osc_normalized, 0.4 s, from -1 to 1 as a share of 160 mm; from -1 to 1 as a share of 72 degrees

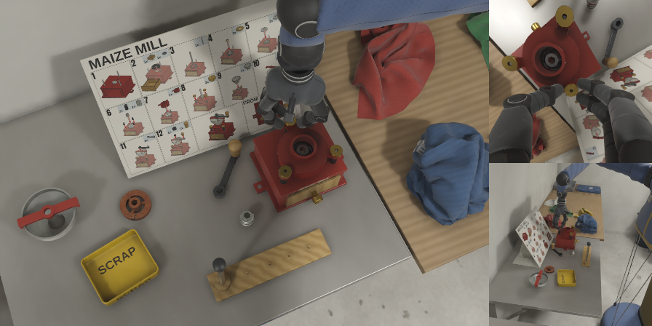R 691 -288 144, 0 0 -100, 71 70 0, 23, tips 0 -24 176, 15 21 177, -15 22 178. Base. Camera 249 66 1213, 35 -19 -92, -50 -86 -1

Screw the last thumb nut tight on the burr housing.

[0.012, -0.003, -0.003, 0.003, -0.001, 0.584, 0.67, 0.000, 0.000, 0.000, 0.000, 0.002, 0.006, 0.000, 0.008, 0.000, 0.000, 0.000, 0.000]
